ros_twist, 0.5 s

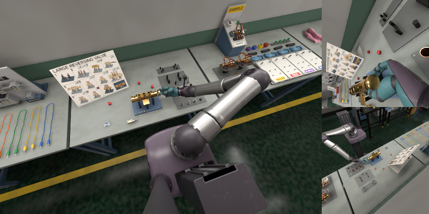R 472 -8 104, 2 100 -1, 77 -2 -64, 41, tips 14 17 125, 24 72 125, 7 73 125, -10 42 56, -22 42 51. Base. Camera 3 133 823, 44 -14 -89, -30 -95 0

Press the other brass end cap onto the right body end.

twist: {linear: {x: -0.001, y: 0.004, z: 0.000}, angular: {x: 0.00, y: 0.00, z: 0.00}}
gripper: {position: 0.026}
thumb: {thumb_x: 0.000, thumb_y: 0.000, thumb_z: 0.000}
index: {index_x: 0.000, index_y: 0.000, index_z: 0.000}
middle: {middle_x: 0.000, middle_y: 0.000, middle_z: 0.000}
ring: {ring_x: 0.000, ring_y: 0.000, ring_z: 0.000}
little: {little_x: 0.000, little_y: 0.000, little_z: 0.000}
cmd_vel: {linear: {x: 0.000, y: 0.000}, angular: {z: 0.000}}
